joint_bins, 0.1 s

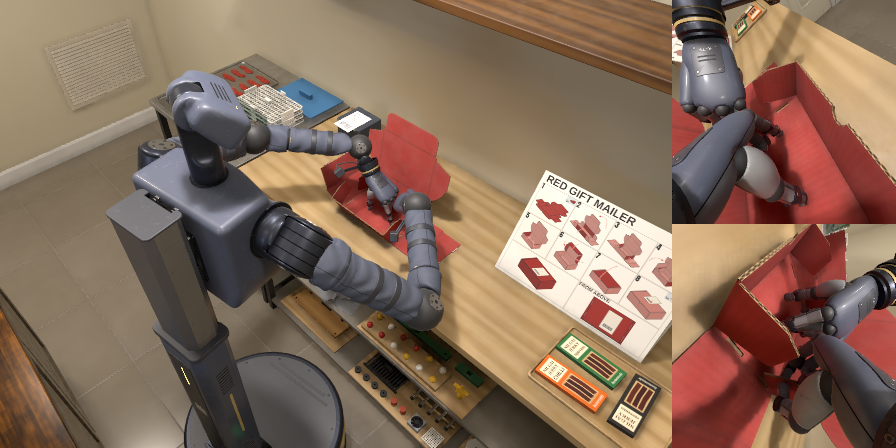R joints 33 39 -43 99 51 -52 -53, 592 -172 835, 56 -17 -81, 20 98 -7, 0, tips 18 37 107, 19 51 108, 7 46 62, -10 43 56, -22 42 51. L joints 70 8 -88 57 105 -57 -61, 556 -68 816, 1 1 -100, 15 99 1, 55, tips 14 -1 126, 15 -97 126, 6 -45 63, -10 -43 56, -22 -42 51. Torso joints 688. Base. Camera -437 -774 1975, 53 48 -70, 63 -77 -5

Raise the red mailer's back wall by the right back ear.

128 128 128 129 127 128 129 0 128 128 128 128 128 128 128 128 128 128 128 128 128 128 128 136 133 125 139 133 127 133 48 128 123 128 129 133 128 128 128 128 128 128 128 128 128 128 128 128 128 128
